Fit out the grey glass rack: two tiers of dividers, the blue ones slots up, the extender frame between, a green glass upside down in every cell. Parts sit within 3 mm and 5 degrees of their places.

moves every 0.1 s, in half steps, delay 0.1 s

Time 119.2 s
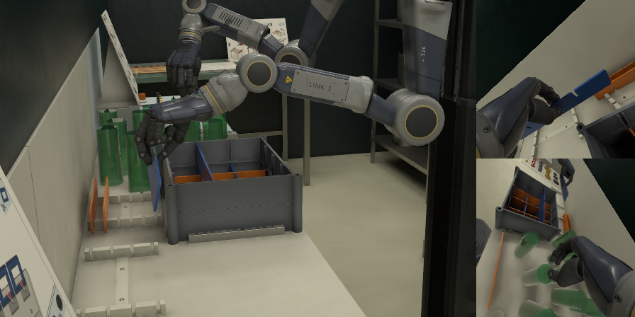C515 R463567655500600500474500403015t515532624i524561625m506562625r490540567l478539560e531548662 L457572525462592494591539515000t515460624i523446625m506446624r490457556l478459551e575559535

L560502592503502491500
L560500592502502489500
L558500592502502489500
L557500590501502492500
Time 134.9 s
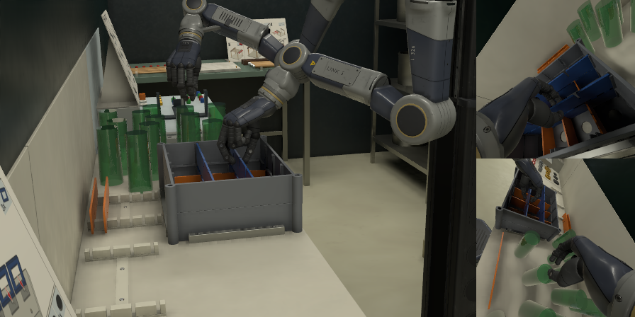C515 R463567655500600500474500403015t515532624i524561625m506562625r490540567l478539560e531548662 L493588579492599494597510523015t515468625i524438626m507438626r490460564l479461558e578559535

L502444500
L504460499
L504486499
L502508498
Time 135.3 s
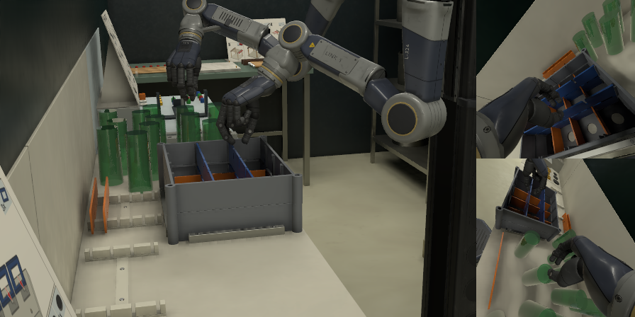C515 R463567655500600500474500403015t515532624i524561625m506562625r490540567l478539560e531548662 L493577579492599494597509523015t515468625i524438626m507438626r490460566l478461560e574559537

L502516498
hold
hold
R502496498 L502496500
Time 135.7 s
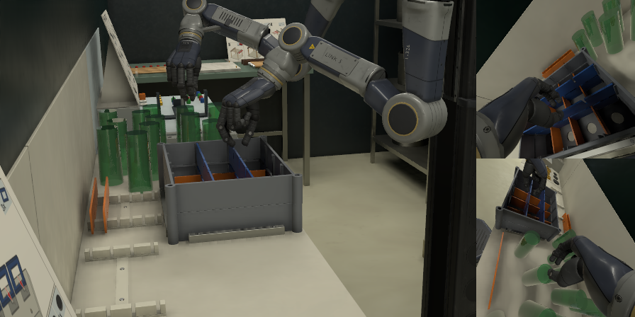C515 R463567655500600500474500403015t515532624i524561625m506562625r490540567l478539560e531548662 L493579579492599493597509523015t515468625i524438626m507438626r490460566l478461560e575559536

R501486494500502500500 L502482498
R497476484500506500500 L503462491502502500500
R488480465498512500500 L502444475502508500500
R478488443496520503500 L501436455500516500500
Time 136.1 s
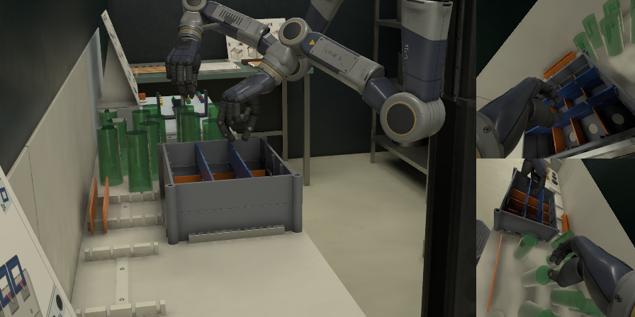C515 R462564653500600500472500404015t515532624i524561625m506562625r490540567l478539560e530547662 L493575579492600494597509522015t515468625i524438626m507438626r490460566l478461560e574559537

R471494422494528503500 L502450429500526498500
R465498409494534503500 L501472409502532498500
R462498403494536503500 L502488398502536498500
R462498403495536505500 L501496396502538498500
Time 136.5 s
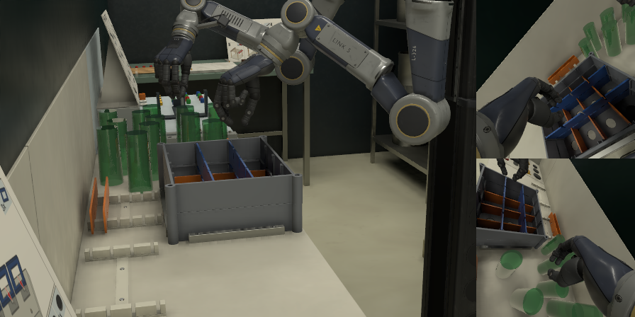C515 R455563638499600497454497411015t515532624i523561625m506562625r490540567l478539560e530550655 L493564565492600496600508505015t515468625i524438626m507438626r490460566l478461560e578559534

R462498403495536505500 L502498398502538498500
R462500403495536505500 L502498398500538498500
R462500405495536507500 L502498398500538498500
R462500405495536507500 L500500401499538496500
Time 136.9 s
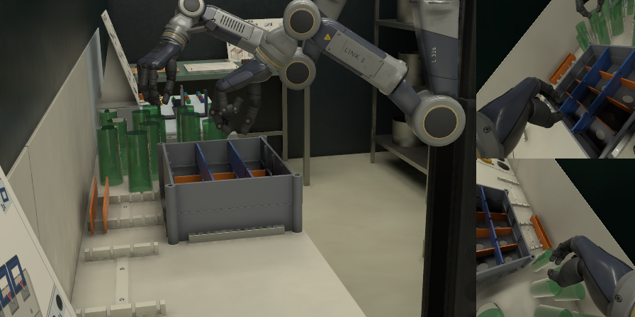C515 R446563617495600494432492427015t515532624i524561625m506562625r490540567l478539560e531551648 L492564543494600499597506477015t515468625i524438626m507438626r490460566l478461560e582559534

R462498403495536507500 L500500401499538496500
R462500403497536507500 L502500398499538496500
R462506403497536509500 L502498398499538496500
R462512403497536509500 L500498399500538498500
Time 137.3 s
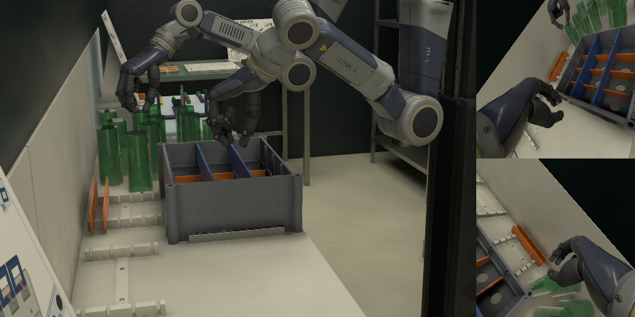C515 R437563596490599493416487448015t515532624i524561625m506562625r490540567l478539560e528550640 L492564521496600501587503451015t515468625i524438626m507438626r490460566l478461560e569558533

R465528409497534509500 L500498399500538498500
R466544414499532508500 L500500403497538496500
R472566428499528506500 L500498413497534496500e461468421
R479582445499522504500 L500500427498528498500e492472412
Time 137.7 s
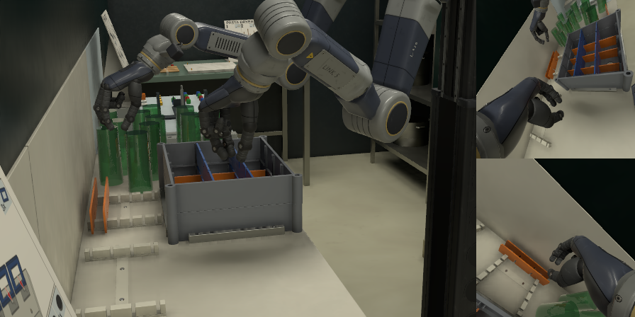C515 R428569576483598495406482471015t515532624i524561625m506562625r490540567l478539560e523547630 L492564499499600501569502428015t515468625i524438626m507438626r490460566l478461560e553553522

R488590465499514504500 L504510451498518498500e504484440
R493586481501508504500 L504518477498510498500
R497570494500504502500 L503512495
R500546502 L500504502
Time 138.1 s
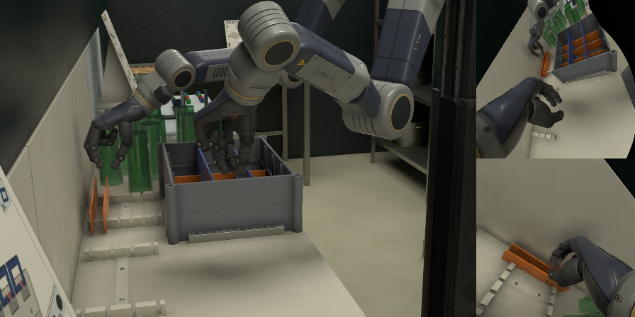C515 R425588566480598496404480482015t515532624i524561625m506562625r490540567l478539560e522545623 L492566487501600501558500418015t515468625i524438626m507438626r490460566l478461560e552549509

R501522506
R503508504
R502500502
hold
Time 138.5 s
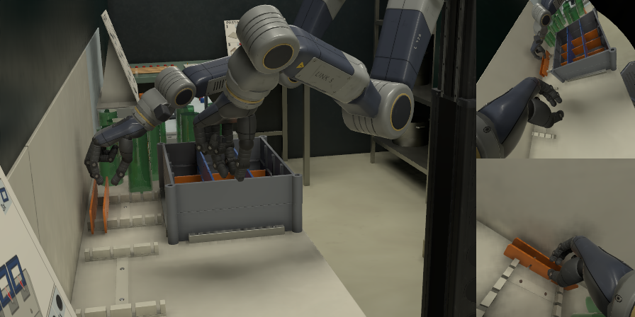C515 R424594566480598496404480483015t515532624i524561625m506562625r490540567l478539560e522545623 L491567486501600500557500418015t515468625i524438626m507438626r490460566l478461560e552549509

hold
hold
R501498504 L503498506
R501498506 L501498508
R501498506
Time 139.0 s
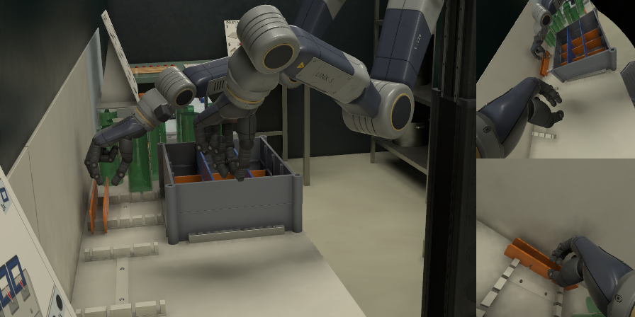C515 R424594566480598496404480483015t515532624i524561625m506562625r490540567l478539560e522545623 L492567487500600500557500418015t515468625i524438626m507438626r490460566l478461560e552549509

hold
R501498504
hold
R502500502500500502500
R502504502499502506500
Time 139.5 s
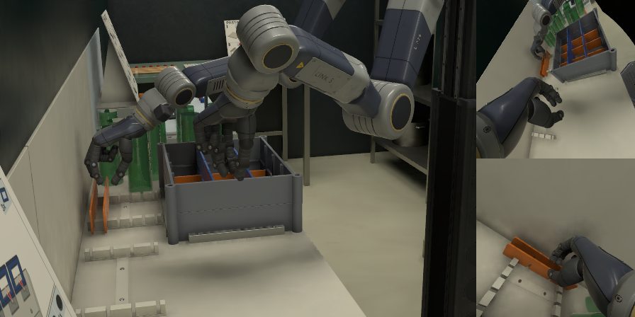C515 R424594567480598496404480483015t515532624i524561625m506562625r490540567l478539560e522545623 L491567487501600500557500418015t515468625i524438626m507438626r490460566l478461560e552549510

R505510503498502512500
R505514503496500515500
R504516501496500515500
R502520502498500511500
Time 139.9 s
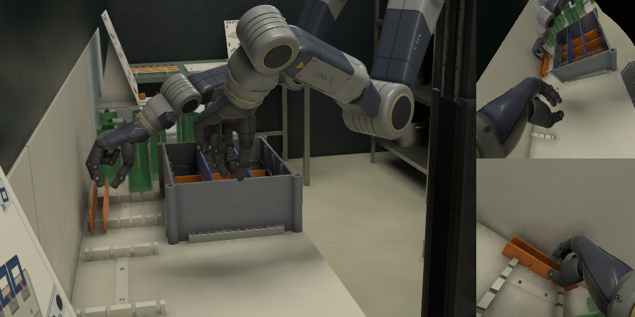C515 R424596567473596495405472483015t515532624i524561625m506562625r490540567l478539560e524547624 L491567487501600500557500418015t515468625i524438626m507438626r490460566l478461560e552549510

R502524502 L502498502
R502524502
R502518502t500504500i500496500m500496500
R500508502
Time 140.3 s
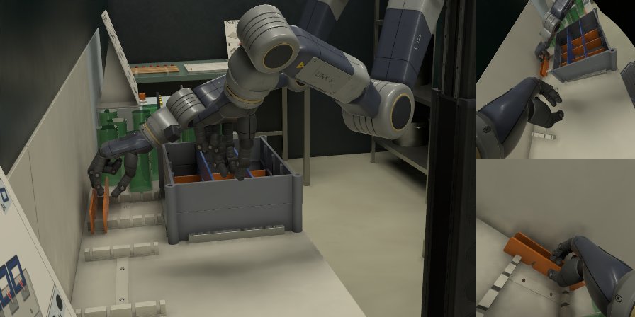C515 R424601567468595494407468484015t515532624i524561625m506562625r490540567l478539560e525548623 L491567487501600500557500418015t515468625i524438626m507438626r490460566l478461560e552549510

R500502502500500498500i500496500m500496500
R500498502501500494500t500501500i500499500m500499500r500500499l500500499
R501498504502500489500t500505499i500497499m500498499r500500498l500500498
R498496502502500488500t501511496i499494498m500495498r500500497l501500497
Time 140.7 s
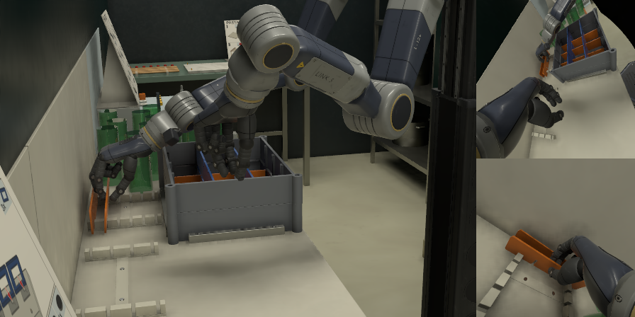C515 R424603567470595495406470484007t515536624i524558625m506558625r490540566l478539560e524547623 L492567487500600500557500418015t515468625i524438626m507438626r490460566l478461560e552549510

R498498502502500488500t501515495i499492498m500493497r500500497
Ri499493498r500500497l501501497
Rm499494498r500500497
Rr500500497l500500498
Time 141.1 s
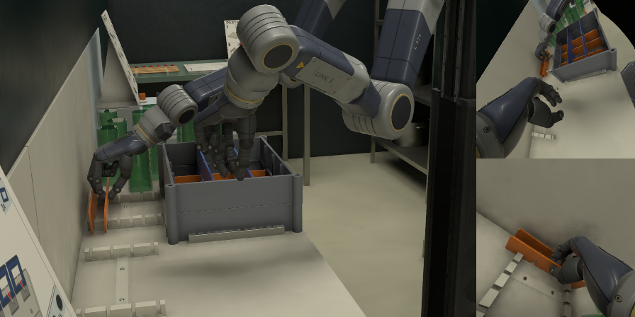C515 R423603567478597496404477483000t516541623i524555625m506556624r490540563l479540556e522545621 L491567487501600500557500418015t515468625i524438626m507438626r490460566l478461560e552549510

Ri498493497r500500497l500500498
Rt501512495m500494497l500500498
Rr500501497l500501498
hold
hold
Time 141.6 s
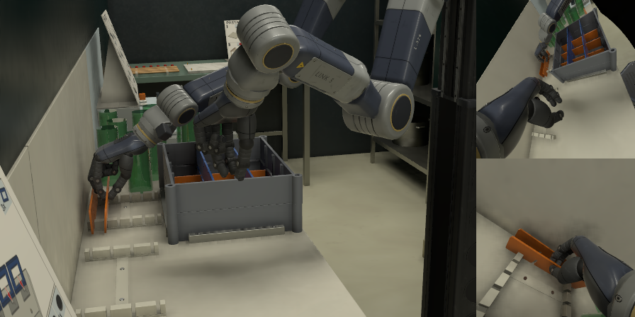C515 R424603567478597496404477483000t515541623i523555625m506555624r490540558l478541553e522545621 L492567487501600500557500418015t515468625i524438626m507438626r490460566l478461560e552549510

R502482502r500501499l500501498
R502464502
R502442502
R503432504r499501499
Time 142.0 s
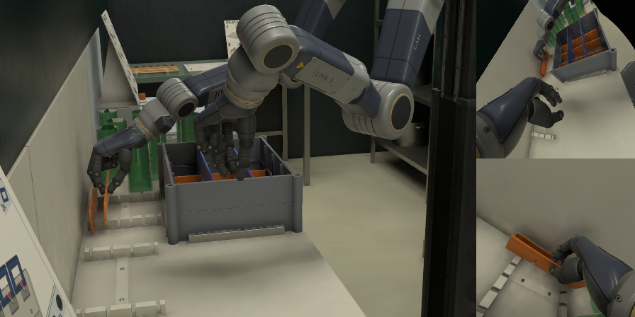C515 R424598567478597496404477483000t515541623i523555625m506555624r490541557l478542551e522545622 L491567487501600500557500418015t515468625i524438626m507438626r490460566l478461560e552549510

R503438504
R502456502
R500476502
R500490502
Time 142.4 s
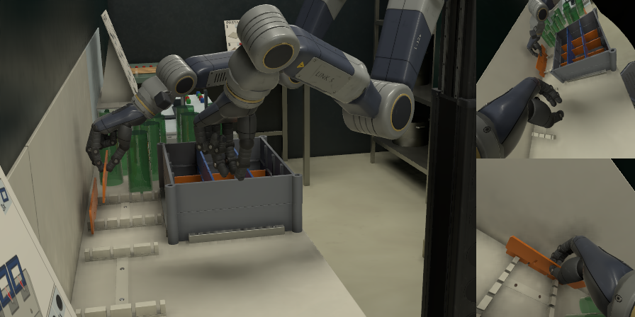C515 R424587567478597496404477483000t515541623i523555625m506555624r490542556l478542551e522546623 L492567487500600500557500418015t515468625i524438626m507438626r490460566l478461560e552549510

hold
hold
hold
R502482502
R506464501500498500500
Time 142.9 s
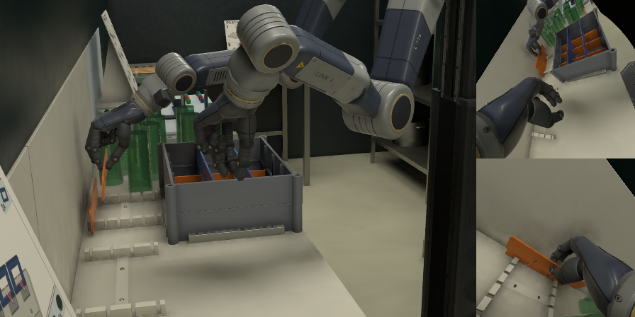C515 R424586567478597496404478483000t515541623i523555625m506555624r490542556l478542551e522546623 L491567487500600500557500418015t515468625i524438626m507438626r490460566l478461560e552549510

R514446500500490500500e494498513
R526438500500482498500
R538444498500474498500
R548460494502468498500
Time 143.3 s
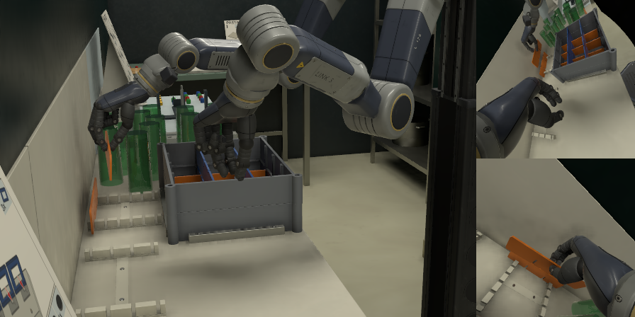C515 R427574566479598494406478474000t515541623i523555625m506555624r490542556l478542551e522546626 L491567487501600500557500418015t515468625i524438626m507438626r490460566l478461560e552549510

R552476494502464498500
R551486492500464498500
R550494494500464498500
R551496492500464500500
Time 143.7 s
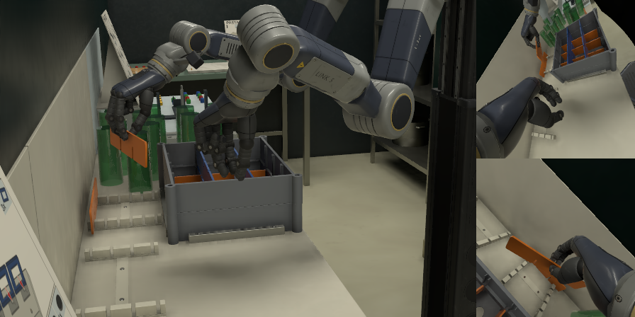C515 R438570564482598489416479450000t515541623i523555625m506555624r490542556l478542551e526549630 L492567487501600500557500418015t515468625i524438626m507438626r490460566l478461560e552549510

R551498492500464500500
R552500494500464498500
R552498494502462498500
R552498494502462498500
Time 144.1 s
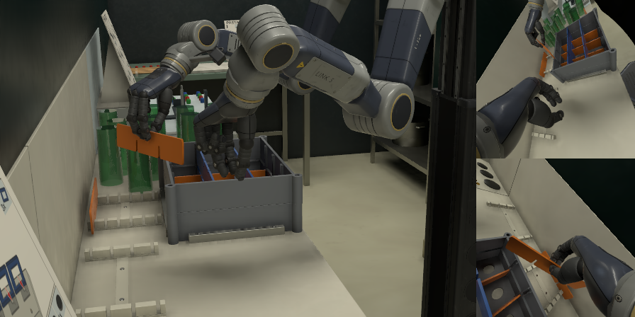C515 R449570562486598485432480429000t515541623i523555625m506555624r490542556l478542551e530551634 L492567487501600500557500418015t515468625i524438626m507438626r490460566l478461560e552549510

R550498494500464498500
R549498492500464498500
R551500492502464498500
R552500494502464498500
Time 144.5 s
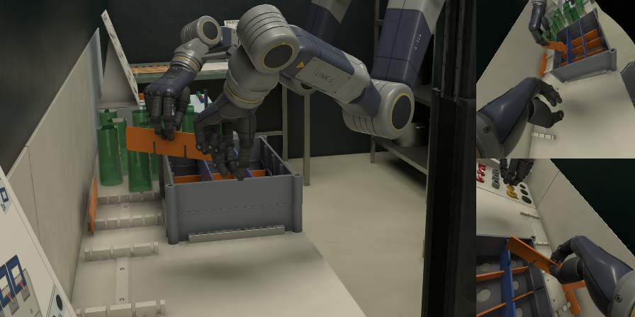C515 R460570559491598483454481413000t515541623i523555625m506555624r490542556l478542551e531552636 L491567487501600500557500418015t515468625i524438626m507438626r490460566l478461560e552549510

R552498494502464498500
R551498492502464500500
R551498492500464500500
R551500492500464498500
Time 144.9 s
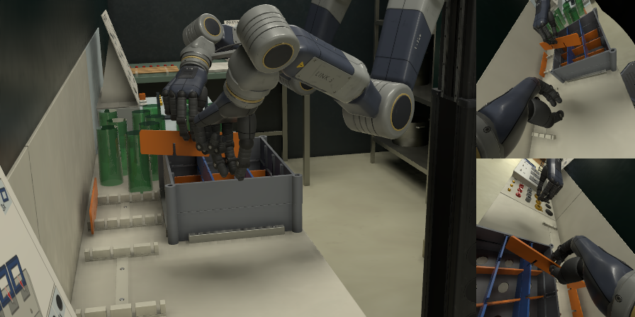C515 R472570557496598483479482404000t515541623i523555625m506555624r490542556l478542551e531552637 L492567487501600500557500418015t515468625i524438626m507438626r490460566l478461560e552549510

R549500492502464498500
R549498492502466500500
R545500493502468500500
R539504493500472500500
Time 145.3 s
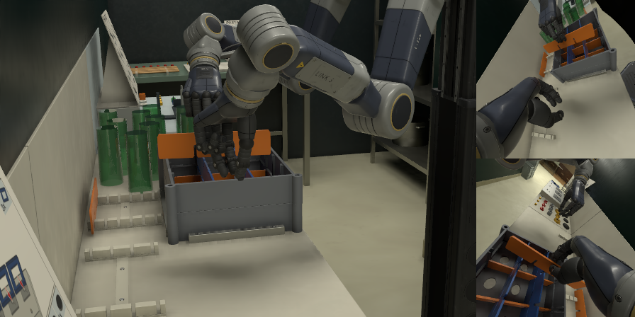C515 R482570555501599483505483402000t515541623i523555625m506555624r490542556l478542551e530552637 L491567487501600500557500418015t515468625i524438626m507438626r490460566l478461560e552549510

R528510495500480500500
R518516499500490500500
R508512501500496500500
hold
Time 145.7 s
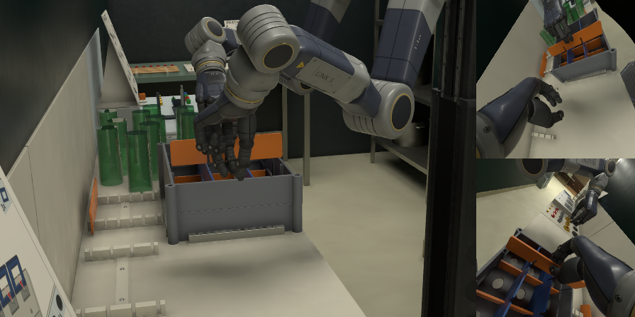C515 R487572554503599484518484403000t515541623i523555625m506555624r490542556l478542551e530552636 L492567487501600500557500418015t515468625i524438626m507438626r490460566l478461560e552549510

hold
hold
R503500504501500504500
R505502503500500510500
R504506501498502512500
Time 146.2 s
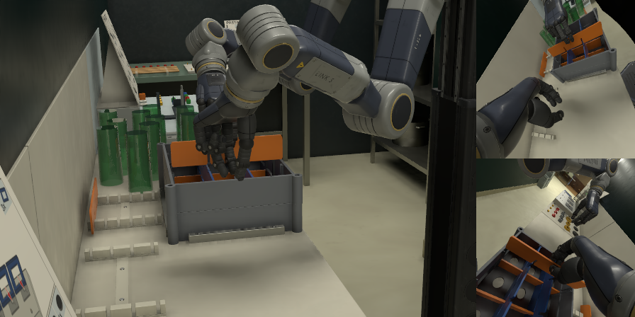C515 R487573554501599484518484403000t515541623i523555625m506555624r490542556l478542551e531552636 L491567487501600500557500418015t515468625i524438626m507438626r490460566l478461560e552549510

R504508501
R502508502500500502500
R505508503
R505508503
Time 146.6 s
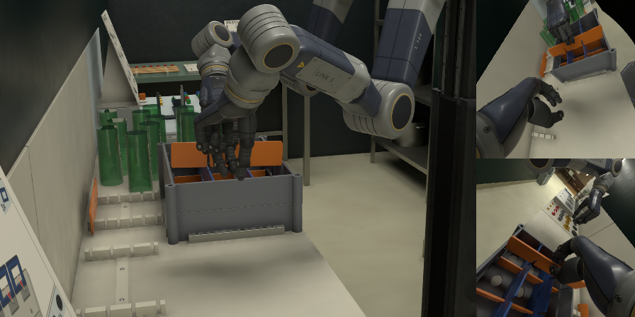C515 R488575554497599484518485403000t515541623i523555625m506555624r490542556l478542551e533553637 L492567487500600500557500418015t515468625i524438626m507438626r490460566l478461560e552549510

R504506501
R502504502499500496500
R500504502501500494500
R498504500501500492500
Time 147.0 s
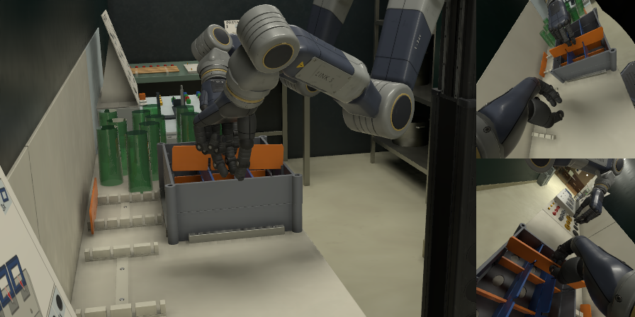C515 R488576554499599484518484403000t515541623i523555625m506555624r490542556l478542551e534553637 L492567487500600500557500418015t515468625i524438626m507438626r490460566l478461560e552549510

R498506500501500494500
R498508502501500496500
R498510502
R500506502
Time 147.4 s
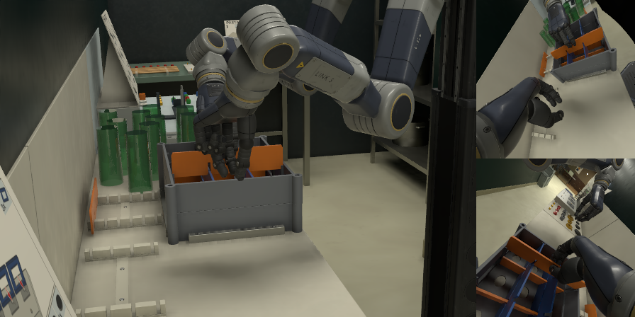C515 R487578554503599485518485403000t515541623i523555625m506555624r490542556l478542551e532552637 L491567487500600500557500418015t515468625i524438626m507438626r490460566l478461560e552549510

hold
hold
hold
R502514502
R502530502
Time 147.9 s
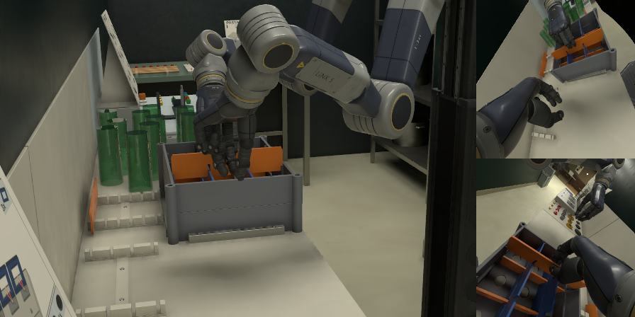C515 R487579554503599485518485403000t515541623i523555625m506555624r490542556l478542551e532553636 L492567487500600500557500418015t515468625i524438626m507438626r490460566l478461560e552549510

R503536504
R503534504
R500526502
R500516502
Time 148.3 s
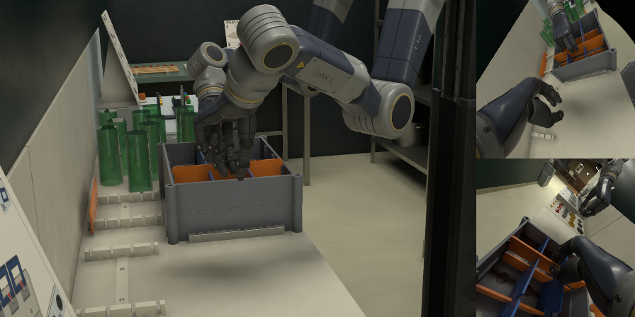C515 R487586554503599485518485403000t515541623i523555625m506555624r490542556l478542551e534553637 L492567487501600500557500418015t515468625i524438626m507438626r490460566l478461560e552549510

R502508502
hold
hold
Rt501506499i499496499m500497499
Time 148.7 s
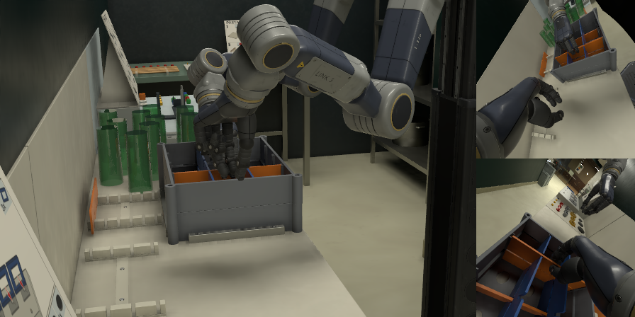C515 R487588554503599485518485403000t515541623i523555625m506555624r490542556l478542551e535554637 L492567487500600500557500418015t515468625i524438626m507438626r490460566l478461560e552549510

Rt501500500i500500501m500499500
Rt500499500i500502500m500502500
Rt500498500i500503500m500503500
Rt500497500i500503500m500503500
Ri500502500
Rt500497500i500502500m500502500r500500503l500499503
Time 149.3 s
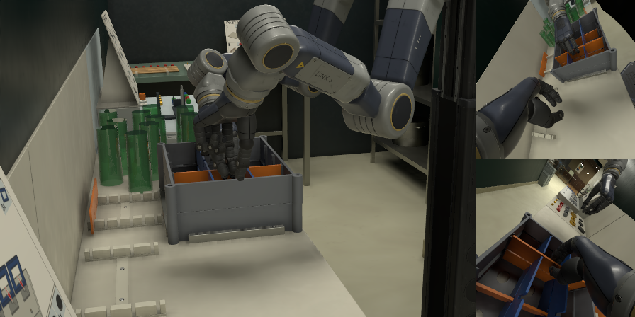C515 R487589554503599485518485403005t515538623i523558625m506558625r490542556l478542551e535554637 L491567487501600500557500418015t515468625i524438626m507438626r490460566l478461560e552549510

Rt500496501i500502500m500502501r500499504
Ri500502500m500502501r500498507l501498506 L503492506
Rt500497501m500502500l501499503 L502480512500498500500
Rr500500504 L503476530500494500500
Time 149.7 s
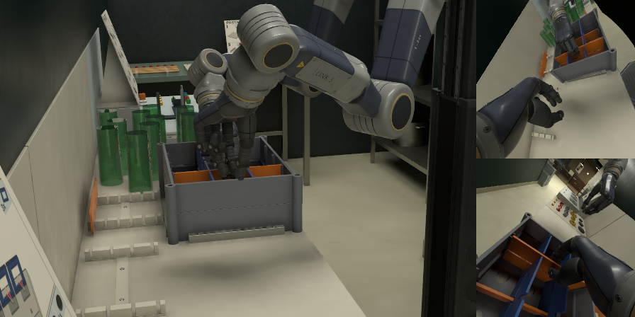C515 R487589554503599485518485403012t515534624i523561625m506561625r490541561l478540554e535554637 L492567487501600500557500418015t515468625i524438626m507438626r490460566l478461560e552549510

Ri500501500m500501500r500500502l500500502 L503484554500486500500
R501486504r500500502 L503492581500480500500
R501466504 L504496601498476500500
R499442506r500500501l501500501 L506498610498472500500
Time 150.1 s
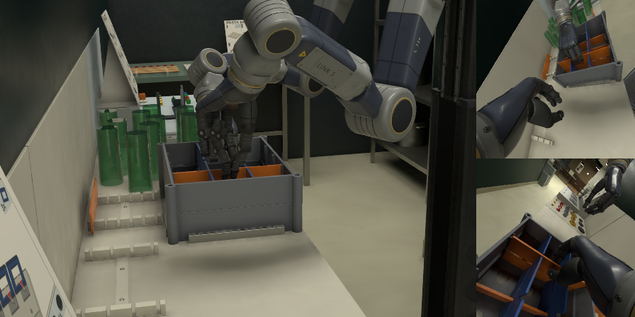C515 R487588554503599485518485403014t515532624i523562625m506562625r490540565l478540558e534554637 L492563498501600500565500424015t515468625i524438626m507438626r490460566l478461560e555552516

R498422514500502500500l501500501 L506500610500472500500
R495416531502506500500e480492511 L506500610500472500500
R488424553504510501500l500499501 L506498610500472498500
R481442572504512501500 L504498611500472498500
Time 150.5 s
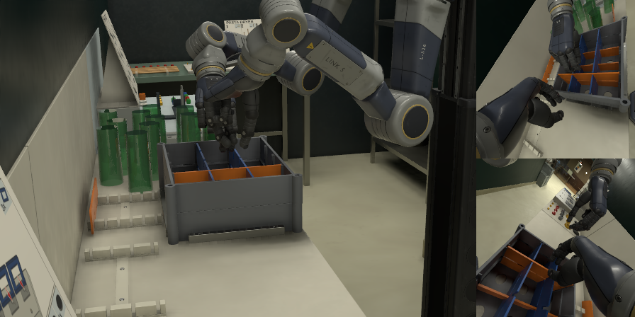C515 R486573557502599485515485402015t515532624i523562625m506562625r490540566l479540559e531552638 L493563522501600499579499439015t515468625i524438626m507438626r490460566l478461560e566558528

R476464589506514499500 L504500611500472500500
R476484599506516499500 L506500612500472500500
R474494604506518499500 L506498610500472500500
R474500602506518499500 L504498611500472500500
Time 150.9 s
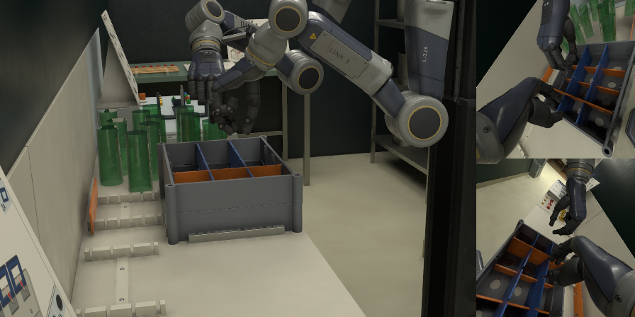C515 R481564575500599489505489401015t515532624i523562625m506562625r490540566l478539559e533553643 L494563546502600499590497457015t515468625i524438626m507438626r490460566l478461560e575559532

R474500600508516499500 L504500611502472500500
R472500602508516501500 L506500609502472500500
R472500602508518501500 L506500609500472498500
R474500602508518499500 L506498609500472498500
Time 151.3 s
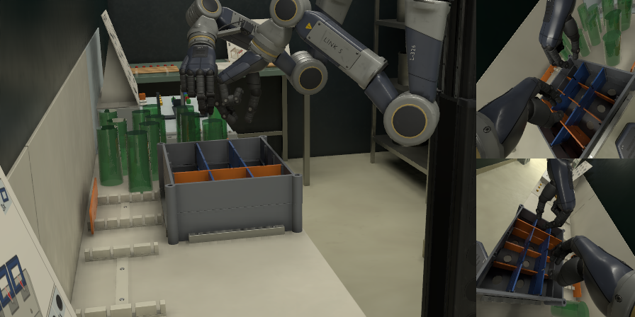C515 R475564598499600493492493401015t515532624i523562625m506562625r490540566l478539559e536554647 L495563570503600499597497477015t515468625i524438626m507438626r490460566l478461560e572559534

R474498600506516499500 L506498609502472500500
R475498593506516499500 L506500609502472500500
R479500581506514499500 L506500609500472500500e430470554
R487506557506510499500 L506498609500472498500
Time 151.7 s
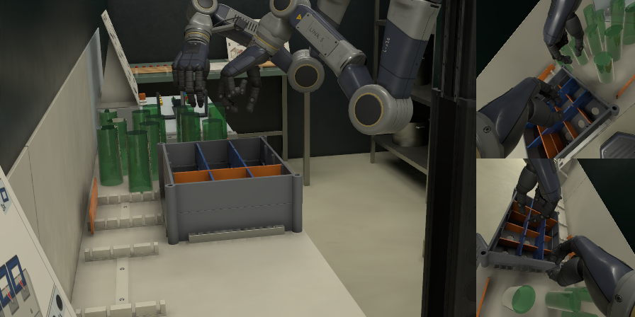C515 R469564620499600498479497402015t515532624i523562625m506562625r490540566l478539559e536553652 L495563594504600500600496498015t515468625i524438626m507438626r490460566l478461560e558556541

R493516532504506499500 L505498607502472498500
R498516512 L506498600502474500500
L506500584502478500500
R504500497 L504508560502484500500
